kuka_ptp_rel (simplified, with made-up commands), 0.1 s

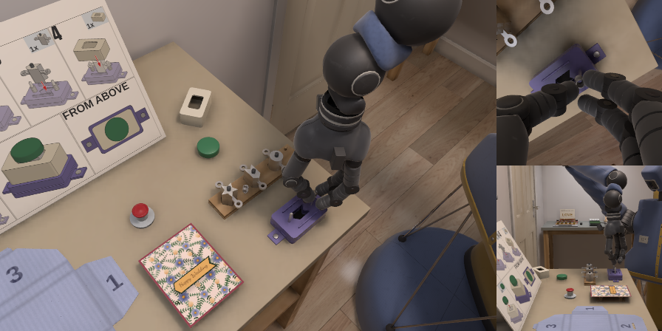R joints 138 17 -114 117 -56 36 11, 594 64 74, 0 8 -100, -100 -3 0, 0, tips 0 -12 176, 15 13 179, -15 9 177. Torso joints 375. Base. Camera 745 438 665, -5 -59 -81, -100 0 6

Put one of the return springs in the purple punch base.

PTP_REL {A1 -0.42, A2 -0.05, A3 -0.09, A4 0.19, A5 0.10, A6 -0.56, A7 0.12}
GRIP(0.1)
SET_thumb({thumb_x 0.0, thumb_y -2.0, thumb_z 1.1})
